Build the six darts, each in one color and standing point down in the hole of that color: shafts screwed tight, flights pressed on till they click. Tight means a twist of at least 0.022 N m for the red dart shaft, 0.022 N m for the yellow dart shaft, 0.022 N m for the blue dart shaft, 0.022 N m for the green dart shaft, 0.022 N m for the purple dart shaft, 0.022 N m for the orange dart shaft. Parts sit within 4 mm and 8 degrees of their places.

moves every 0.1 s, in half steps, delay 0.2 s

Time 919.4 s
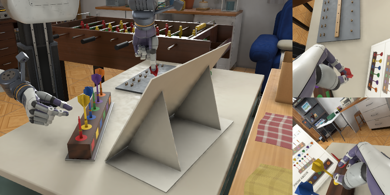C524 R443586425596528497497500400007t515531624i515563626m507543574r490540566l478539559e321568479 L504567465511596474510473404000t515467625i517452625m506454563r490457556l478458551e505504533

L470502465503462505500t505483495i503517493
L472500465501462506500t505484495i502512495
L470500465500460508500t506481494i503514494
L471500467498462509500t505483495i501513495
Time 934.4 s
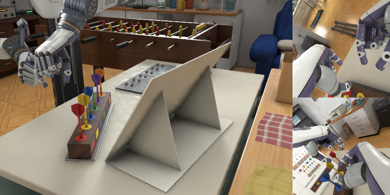C524 R429566447593528477476500403007t515531624i515563626m507543574r490540566l478539559e315558515 L437565429510599488580500560028t515483624i515424625m506456574r490459566l478461559e479509524

R511514506500496500500 L518500519500510498500
R523530512500492500500 L534502534499518496500
R532542516500488500500 L549502547499526496500
R539554521500484500500 L562500561499532494500
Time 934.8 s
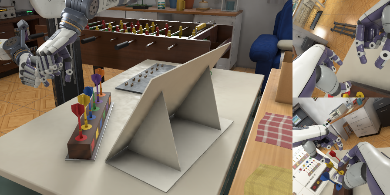C524 R430567448594528479478500403007t515531624i515563626m507543574r490540566l478539559e316559515 L439565431510599487582499558028t515483624i515424625m506456574r490459566l478461559e482509525

R544558524500482500500 L568500570499536494500
R543558522500482500500 L570500573499538494500
R536548517500484500500 L570500571501540494500
R525534511500488500500e518508498 L572502573500540492500
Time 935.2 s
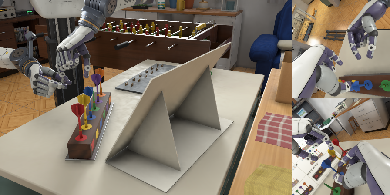C524 R438578452595528489488500401007t515531624i515563626m507543574r490540566l478539559e321563518 L450565443511598483592496539028t515483624i515424625m506456574r490459566l478461559e498511532

R514522509500494500500e510504498 L570502573501538494500
R507510505e506502499 L570502573501538494500
L572500573499540494500
L572500571497540495500
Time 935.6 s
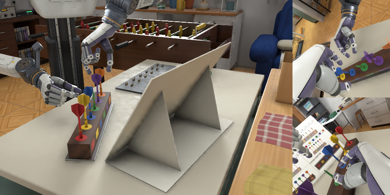C524 R444586455596527497497500400007t515531624i515563626m507543574r490540566l478539559e325566518 L465565457511597479599491513028t515483624i515424625m506456574r490459566l478461559e513512543

L572500573497540495500
L570502573497538495500
L572502573497540495500
R500500500 L572502573497538495500
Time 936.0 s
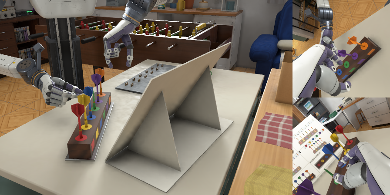C524 R444586456596528497497500400007t515531624i515563626m507543574r490540566l478539559e326566518 L479565472509596474598487485028t515483624i515424625m506456574r490459566l478461559e524512554

L574500572495540495500
L572500573495540495500
L572500571495538495500
L572502571495538497500
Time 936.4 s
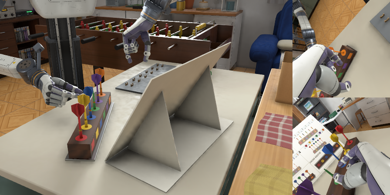C524 R444586455596528497497500400007t515531624i515563626m507543574r490540566l478539559e326566518 L494565487504595468589482459028t515483624i515424625m506456574r490459566l478461559e532511567

L574502572495538497500
L574502572495540497500
L572500571495538497500
L572500571496538499500
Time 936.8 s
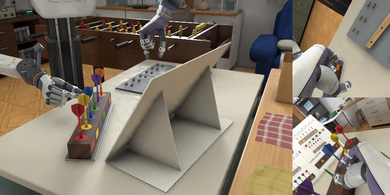C524 R444586455596528497497500400007t515531624i515563626m507543574r490540566l478539559e326566518 L509565502497593464574477437028t515483624i515424625m506456574r490459566l478461559e538510580

L574500572494538499500
L574502570494540499500
L574500570494540499500
L572500571494538499500
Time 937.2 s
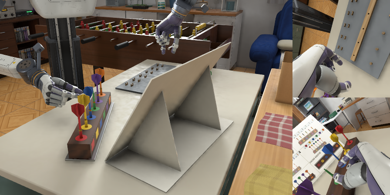C524 R444586455596528497497500400007t515531624i515563626m507543574r490540566l478539559e326566518 L523565517488591461554473420028t515483624i515424625m506456574r490459566l478461559e541508593

L572502571494538499500
L571510569494538501500
L571518569494538501500
L571530569494538501500
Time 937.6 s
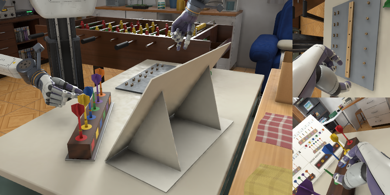C524 R444586455596528497497500400007t515531624i515563626m507543574r490540566l478539559e326566518 L538565532478589461530469410028t515483624i515424625m506456574r490459566l478461559e542506606

L571542569494538501500e499496533
L571550567495538503500e497498527
L571554565495538503500e498504519
L569558565495538505500e497506515
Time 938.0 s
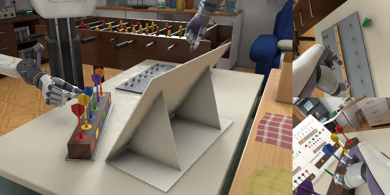C524 R444586456596528497497500400007t515531624i515563626m507543574r490540566l478539559e326566518 L552571547466587465506465406028t515483624i515424625m506456574r490459566l478461559e542505614

L569558565495536503500
L571556565495536503500
L569556565495536503500
L561552559495534503500
